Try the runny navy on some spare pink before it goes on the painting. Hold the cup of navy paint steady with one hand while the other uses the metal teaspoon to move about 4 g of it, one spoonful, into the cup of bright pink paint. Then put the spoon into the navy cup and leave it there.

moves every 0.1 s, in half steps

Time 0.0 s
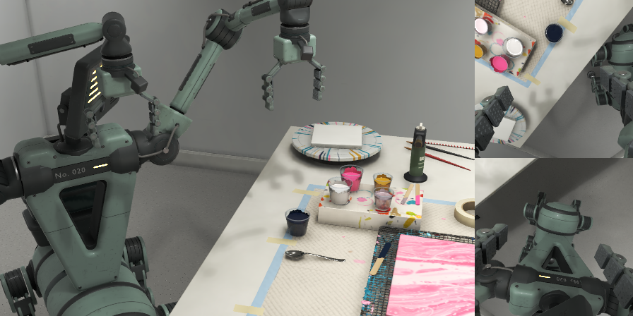C525 R437636566500600500411500454116e355594550 L528631602500600500411500454116e487603668

R500500500500500500464 L500500500500500500460
R506504502498498499500 L501504496500498500460
R514508502495492496500 L502512492502494501460e511506497
R534522507488482492500 L507530479504484501500e526514490
R557538512481470488500 L512550464503474503500e540522481
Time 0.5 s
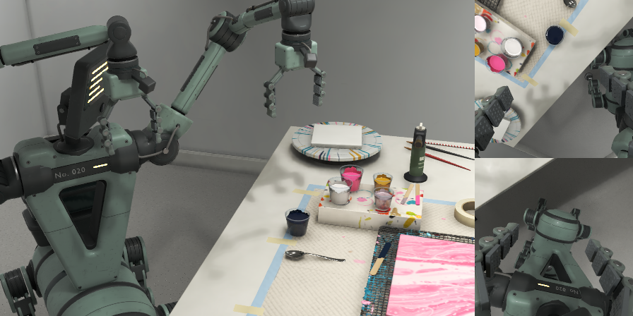C525 R442639567505600494416501445088e357594551 L529636598499600502416501446116e490604667

R580552519474458481500 L518568451505466506500e540518467
R598562523471448474500 L519582439506458506500e545520458
R605566525470442467500 L519588433506454506500e544520449
R607568526474442464500 L521590433504452508500e546526449
R609568526479442460500 L519590433502452507460e542528448
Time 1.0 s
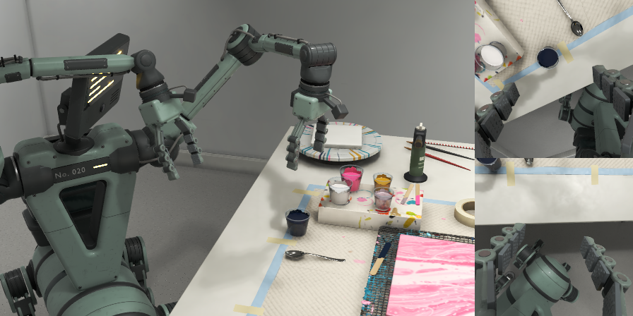C525 R466655573534592479448499414080e367595552 L534656583492599506441500419102e502610654

R609566528484442457500 L521590433502452507460e542534446
R607566528489442457500 L519588439502456507460e537534449
R608566530491442455500 L517586447500462506460e536538459
R600568530497444457500 L512582456500472506460e534540471
R588570526500450462500 L510580468499480504468
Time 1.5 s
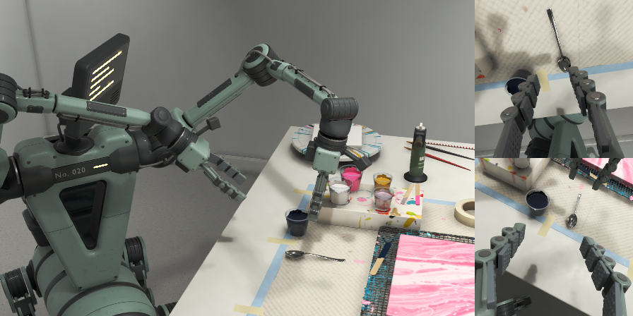C525 R498675581575566503505500400080e379604545 L539683567482598505477501403037e512619641

R571574522503460470500e560560463 L508572475499486502500
R555576520505470478500e559596433 L505560483497490501500
R543572511504478482500e550614422 L504544489497492501500
R533564508502484486500e538610432 L502526494
R523544505503490490500 L501510498
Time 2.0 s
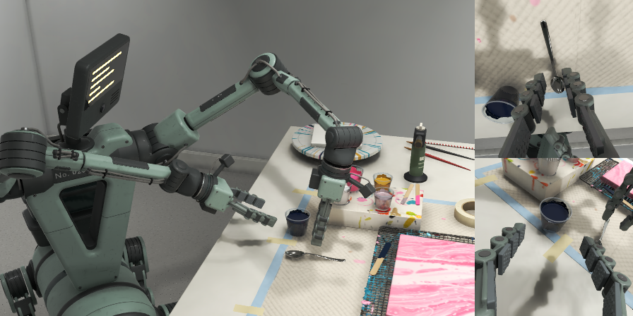C525 R510693586582552523528499404080e393627530 L540695563481598503484500401026e515624638

R515526500 L501502498
R506512500501498498500 L500500500
hold
hold
hold
R500502500
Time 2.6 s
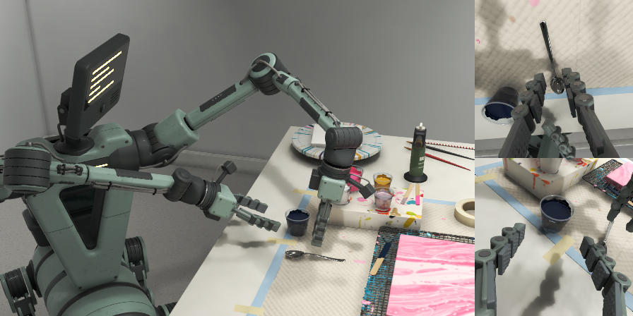C525 R512696586583550526530500405080e395634527 L540696563481598503484500401026e515624638

R504502501 L502504501
R511504504 L504512499
R523510507 L509524499
R534516511 L511534499
R544520512 L511538499
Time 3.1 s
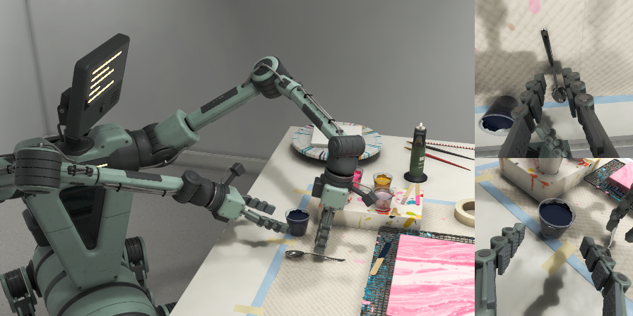C525 R518699588583550526530500405080e400635530 L542701563481598503484500401026e517626637

R548522515 L508536501
R544524514 L504530501
R540522513 L500520500
R530518510 L498512499
R521514507 L498506499
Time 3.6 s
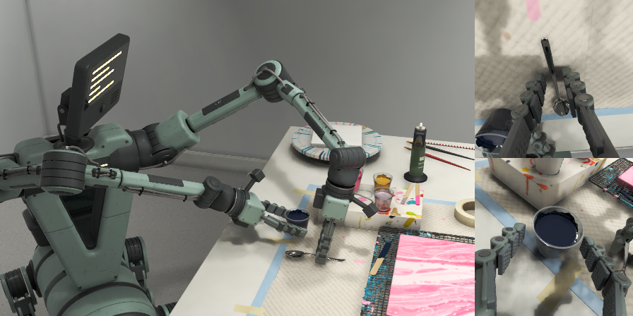C525 R529705591583550526530500405080e409640537 L543707563481598503484500401026e518629636

R513508504
R508504502
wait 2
R500500500500500500472 L500502500500500500474
hold
L500504500
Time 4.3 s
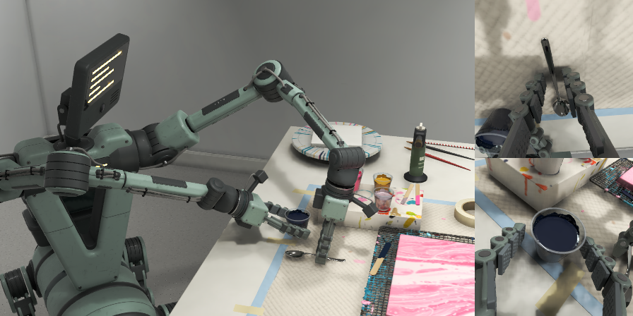C525 R530706592583550526530500405080e411642538 L543707563482598503484500401026e518628636

hold
hold
L498502499
hold
hold
hold
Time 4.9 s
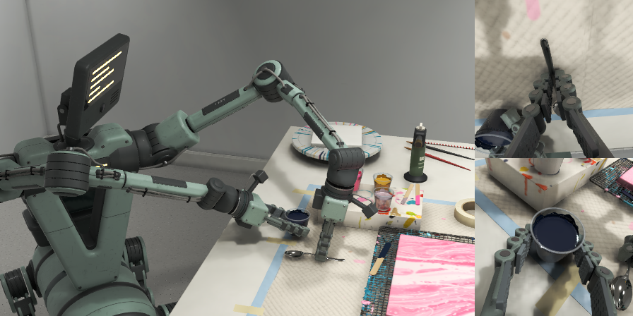C525 R530706592583550526530500405054e411642538 L543708563481598503484500401006e518629636

hold
L500496500
L500488500
L500470500
L501454503500504500500
L501438509501512498500
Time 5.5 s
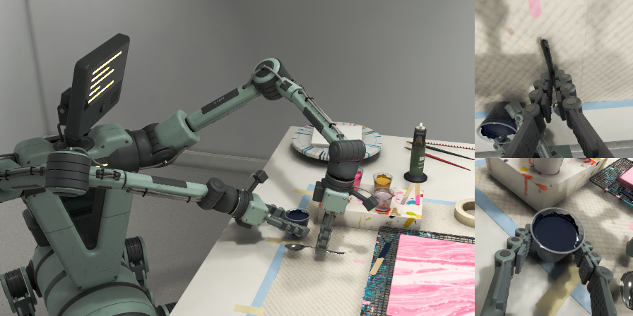C525 R530706592583550526530500405054e411642538 L543702563482598503483499401006e517627637

L501428517501522498500
L502432528499540496500
L500446540498558493500
L495472549496564492500
L492498552496562492500
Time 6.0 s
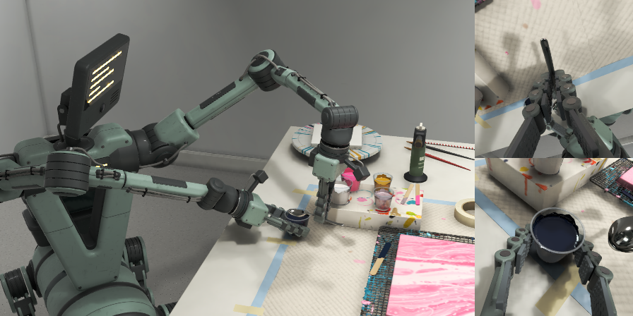C525 R530706592583550526530500405054e411642538 L542686572489599506444499417006e515625646

L494516546497546495500
L497524537499526497500
L499522523499512497500
L501516511
Le497496501
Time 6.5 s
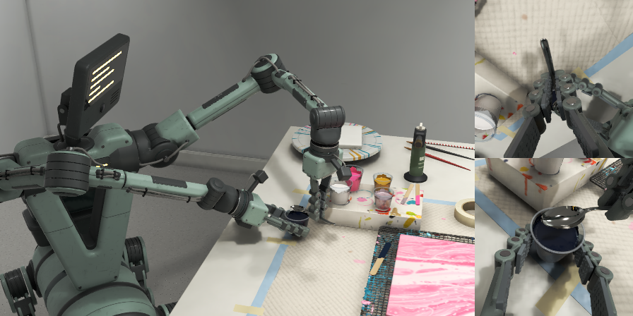C525 R530706592583550526530500405054e411642538 L542691581495600506426500433006e517630657

hold
hold
L500500500
hold
L499502502497500497500
L499502504490500491500
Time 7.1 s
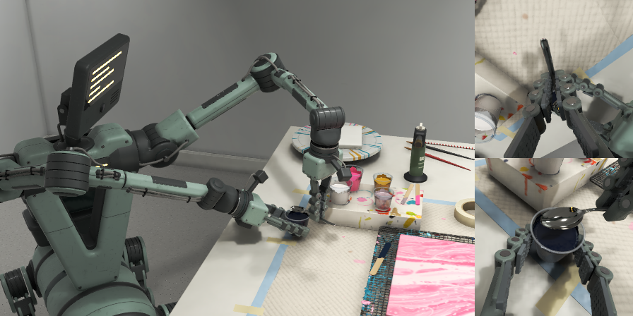C525 R530706592583550526530500405054e411642538 L542692581495600506426500433006e516630658

L496500505479500481500
L494500506469498473500
L493502508471500474500
L493506508477500480500e517616554
L492506504482502484500e531658516
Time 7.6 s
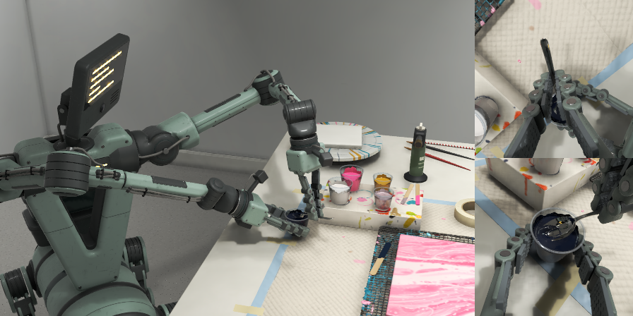C525 R530706592583550526530500405054e411642538 L540692583517597481426500433006e518651676

L492504499484502484500e534692477
L496502505486500485500e518672455
L499502510487498488500
L498504512489498488500
L497502510487498488500e485560500
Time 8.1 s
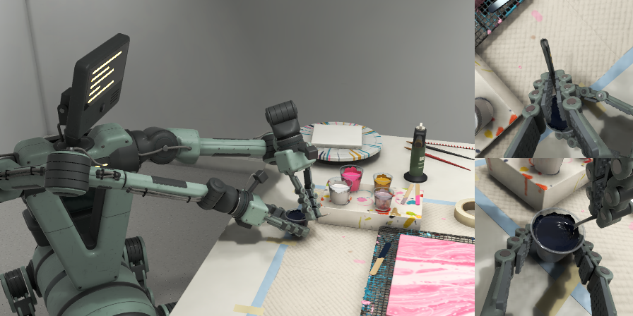C525 R530706592583550526530500405054e411642538 L539693583529590467426500433006e521692669

L498500508488498490500e486542506
L498502508494500494500e489524507
L500502500506500502500e504478508
L504506495518500516500e517422512
L509500492522500522500
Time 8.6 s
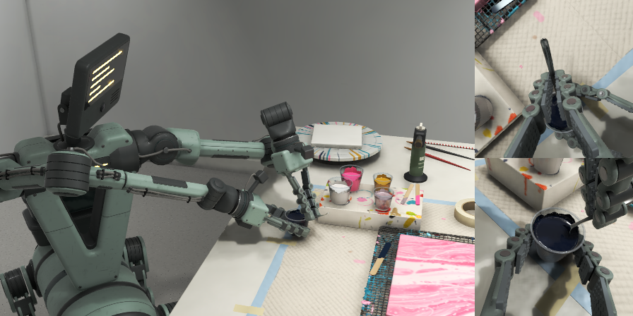C525 R530706592583550526530500405054e411642538 L538693584530590468426500433006e521690671

R500500500 L508500494524500522500
L508502496526500523500e489308515
L508502496528500526500
L506508489529502528500e485358449
L505506491529500528500e485380430
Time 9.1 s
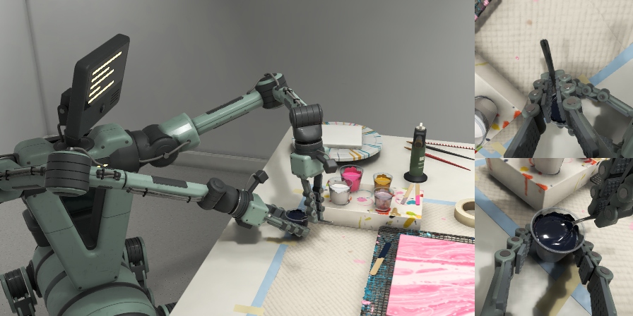C525 R530706592583550526530500405054e411642538 L541694582507599493426501433006e519644669

L504506493531500529500e486404414
L504504493531500529500e491434405
L502496494521500519500
L499488497
L500486500
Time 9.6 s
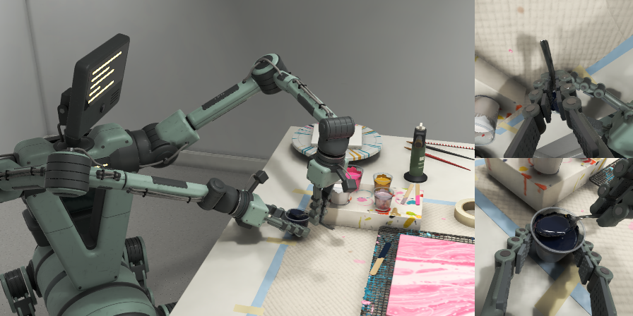C525 R530706592583550526530500405054e411642538 L542694581487598515426500433006e517628651

L500492500
L500492500499500502500
L500486500497500501500
L501476503496500501500
L505470506495500503500
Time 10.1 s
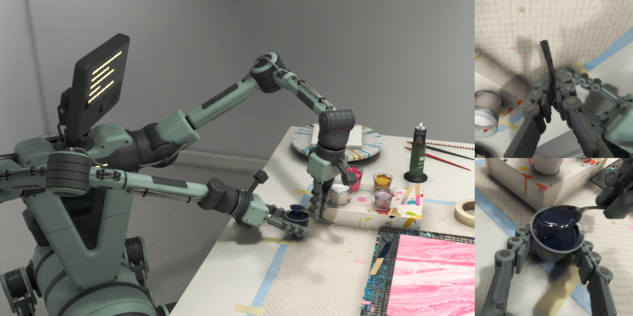C525 R530706592583550526530500405054e411642538 L542690581487598512426499433006e516628652

L509464518
L514460530499500502500
L521460545501500503500
L532466558506500502500
L543478570508500501500e489490522
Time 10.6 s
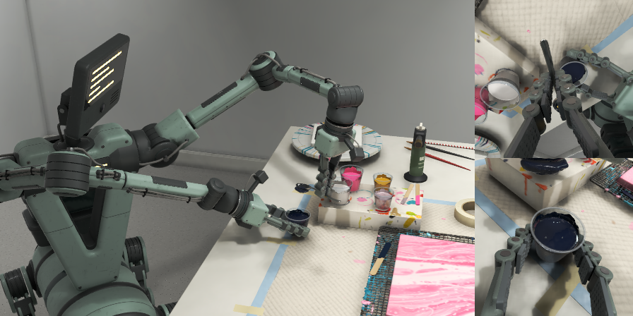C525 R530706592583550526530500405054e411642538 L547679591485598512426496433006e516629658

L552488575509500499500e478472516
L561492572508500496500e484480510
L569496566506500495500e494492505
L575502555504500495500e500498494
L576500545502502492500e504502487
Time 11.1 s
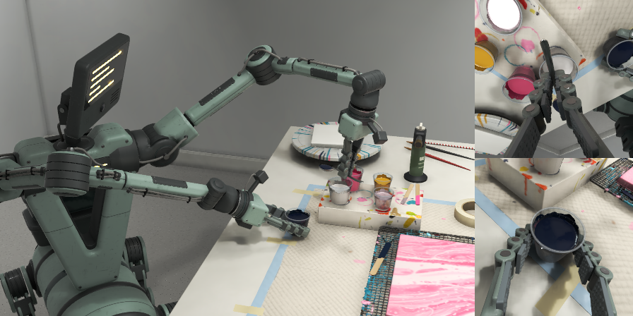C525 R530706592583550526530500405054e411642538 L564678609486598516427501432006e513626661

L570500531501502492500
L563504518500500494500
L549506509499500496500
L535506503498500499500
L519506500497500503500
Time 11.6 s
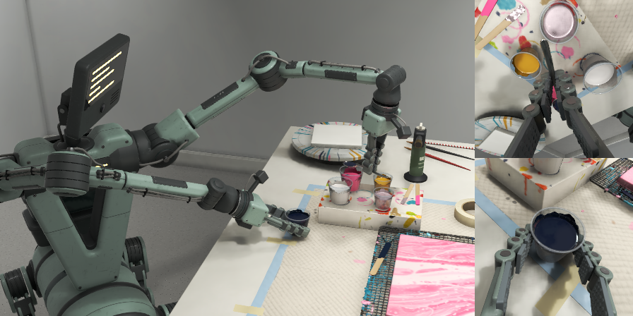C525 R530706592583550526530500405054e411642538 L579678615489598515426502432006e516628654

L509506499499500504500
L504504499499500502500
hold
hold
hold
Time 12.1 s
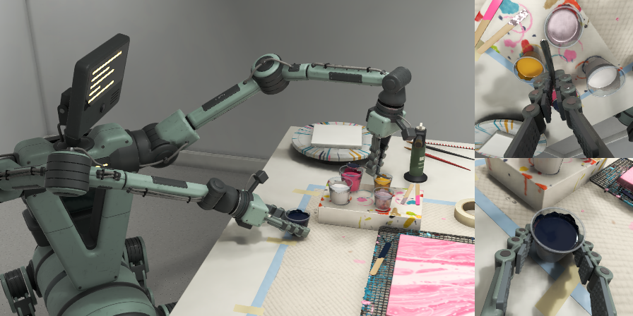C525 R530706592583550526530500405054e411642538 L580679614487598514426500432006e517629652

hold
hold
hold
hold
hold
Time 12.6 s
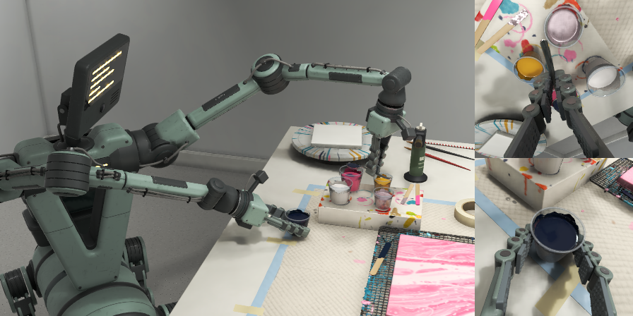C525 R530706592583550526530500405054e411642538 L580679615487598514426500432006e517629652

hold
hold
L498498499498500499500
L498494499495500496500
L500490500488500490500
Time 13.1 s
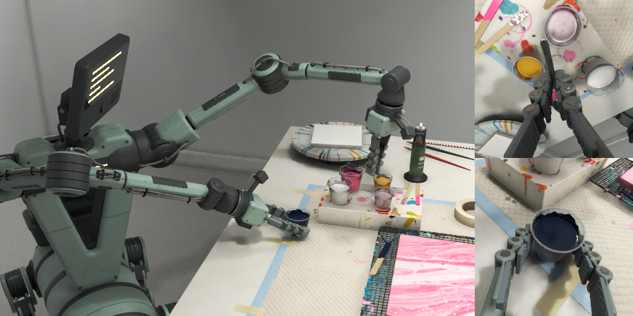C525 R530706592583550526530500405054e411642538 L580679614488598513426500432006e517629654

L500486500482500484500
L496480501478500478500
L493478502476500478500
L492478504474500477500e479532586
L492480504472500476500e475538584
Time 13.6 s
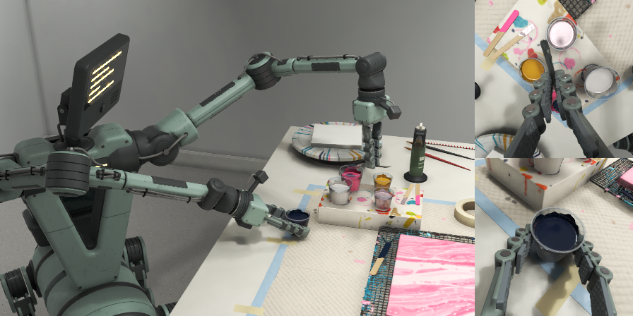C525 R530706592583550526530500405054e411642538 L579675615507600494426501432006e512634675

L492480506472502474500e468534580
L491480508474500475500e464528573
L489480509474500477500e459528571
L489482509474500477500
L489486509477500480500
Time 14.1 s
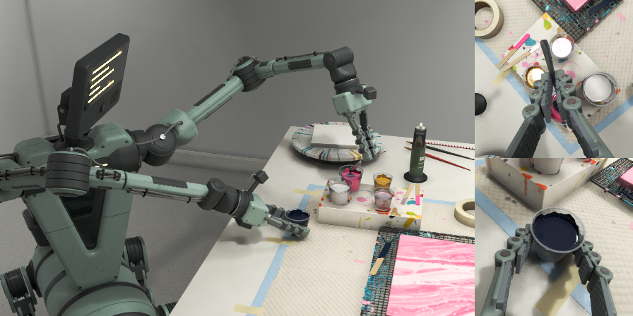C525 R530706592583550526530500405054e411642538 L576669617532588466426501432006e501643696

L491490510480500483500
L493494508487500488500
L494496505492500493500
L497498501495500496500
L499500502
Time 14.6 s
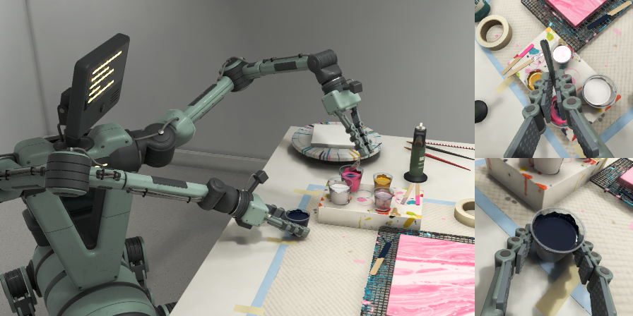C525 R530706592583550526530500405054e411642538 L574668618541580456426501432006e494646704

L499498502
hold
hold
hold
L500496500
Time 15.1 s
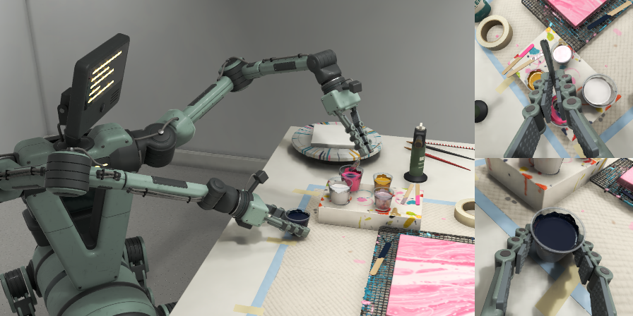C525 R530706592583550526530500405054e411642538 L574668618541580456426501432006e494646704

L499490497
L490482497502500501500
L478478497503500503500
L456478492503500503500
L436482484
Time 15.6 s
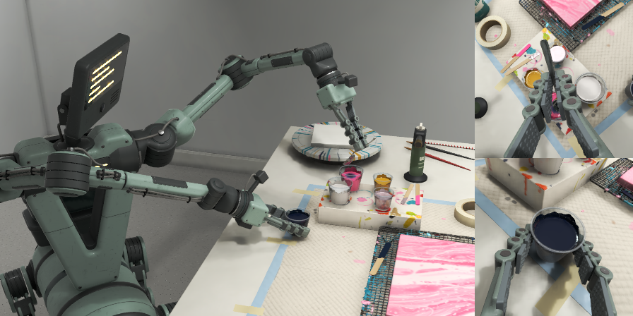C525 R530706592583550526530500405054e411642538 L569663617540581458426501432006e493644704

L424488469
L422496454
L427504439
L433510428e513478479
L441518422499502502500e522478471
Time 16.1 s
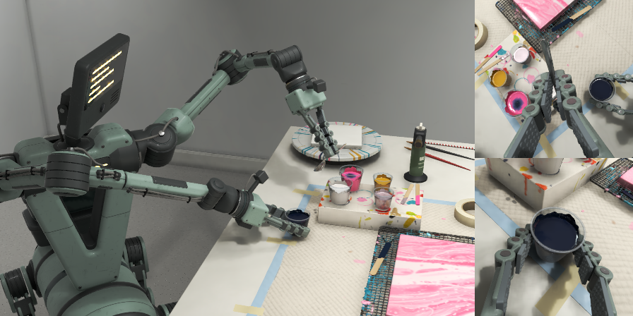C525 R530706592583550526530500405054e411642538 L549663604541581459427502432006e491639703

L448528420e530482465
L458538428
L467548439496502499500
L477558459
L484562478496500499500
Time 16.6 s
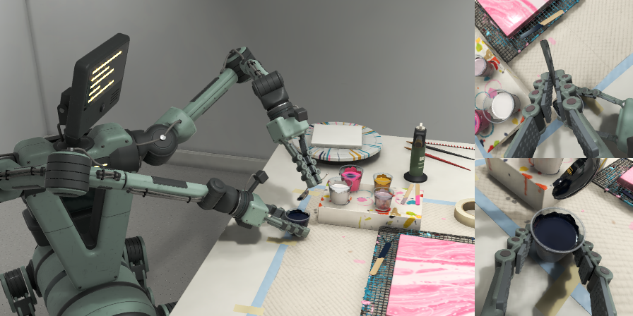C525 R530706592583550526530500405054e411642538 L538674586541581457426502433006e498636695

L490562493496500499500
L495558503
L496550505
L496542505500500500500
L497530503
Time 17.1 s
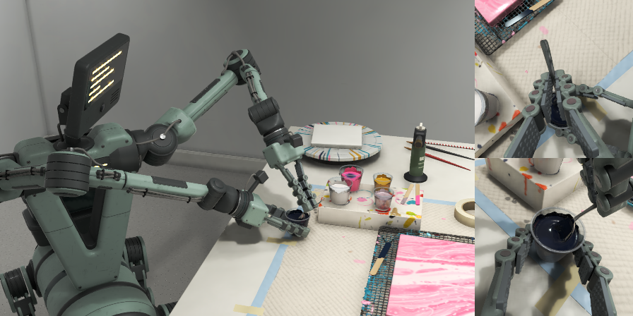C525 R530706592583550526530500405054e411642538 L537689586541580456426501433006e498638697

L499520504
L499512502
L500506500500500500514
hold
hold
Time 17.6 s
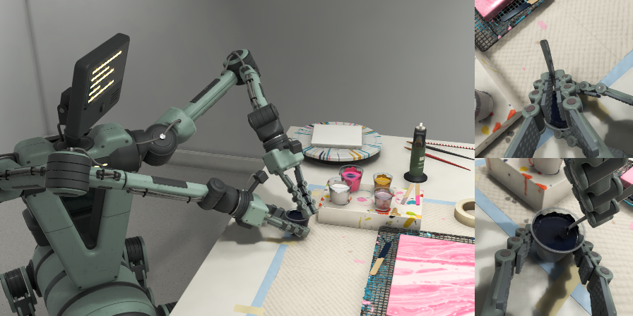C525 R530706592583550526530500405054e411642538 L536692586541580456426501433006e498638697

hold
hold
hold
hold
hold
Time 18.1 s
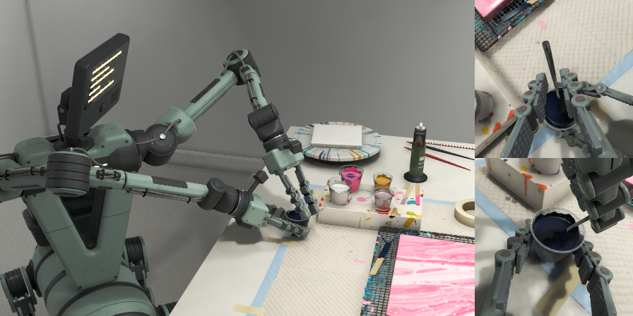C525 R530706592583550526530500405054e411642538 L536692586541580456426501433020e498638697

hold
hold
R500500500500500500526 L497498503
L494492505
L491482508
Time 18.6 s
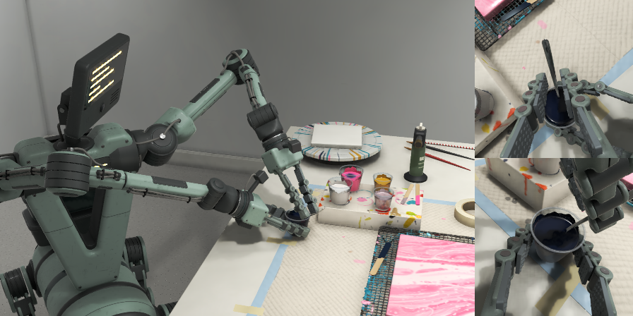C525 R530706592583550526530500405054e411642538 L536691587541580456426501433020e497638698

L490470512502500501500
L489454513507500504500
R498498499 L490440512512500510500
R494498498 L491432508514500515500e512482476
R490494497 L494426506518500516500
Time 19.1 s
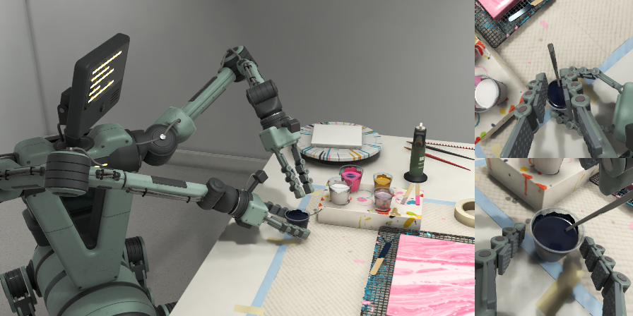C525 R530706592583550526530500405080e411642538 L533678590536585462426501432020e496635696

R479486493 L494432505518500516500
R464474488 L495444503515500513500
R447462483 L497462501510500509500
R435454479 L497478501
R435452481 L500492500502500501500
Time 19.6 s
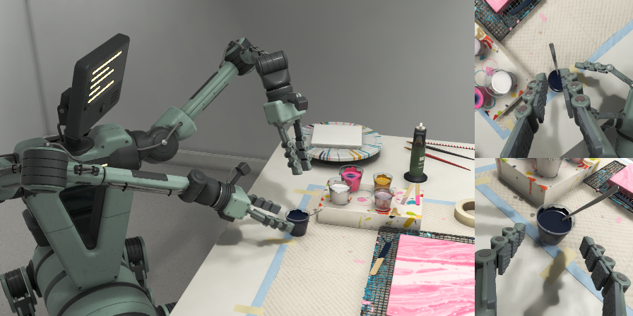C525 R518698588583550525530500404080e400635531 L532664591526592472426501433020e498628689

R440456483 L500498500
R460470487 L502500501500500500500
R479484493
R492494498
hold
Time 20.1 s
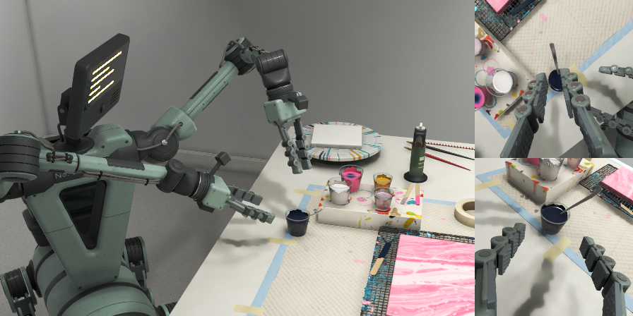C525 R509690585583550526530500405080e391628528 L532664591526593473426501433020e498627688

R500500500
L500500500
hold
hold
hold
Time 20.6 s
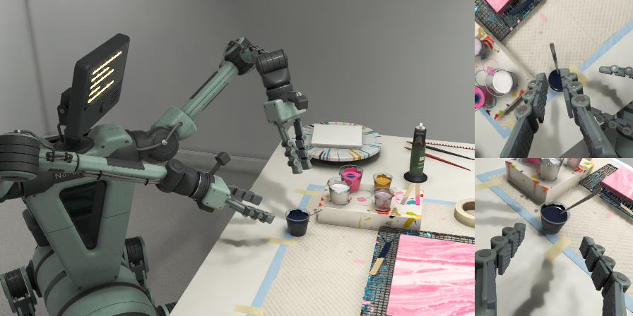C525 R509690585583550526530500405080e391627528 L532664591526593473426501433020e498627688

hold
hold
hold
hold
hold
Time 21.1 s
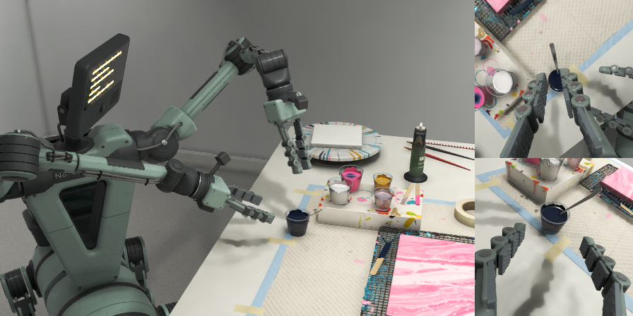C525 R509690585583550526530500405080e391627528 L532664591526593473426501433020e498627688

hold
hold
hold
hold
hold
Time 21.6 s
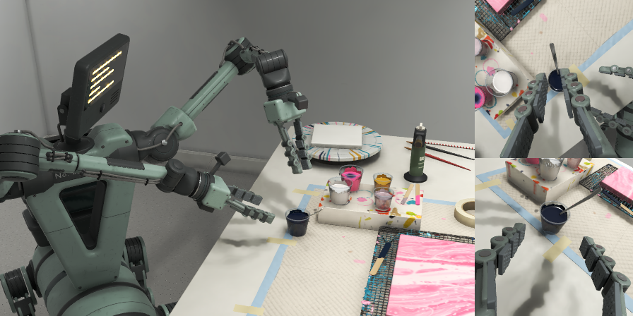C525 R509690585583550526530500405080e391627528 L532664591526593473426501433020e498627688

done
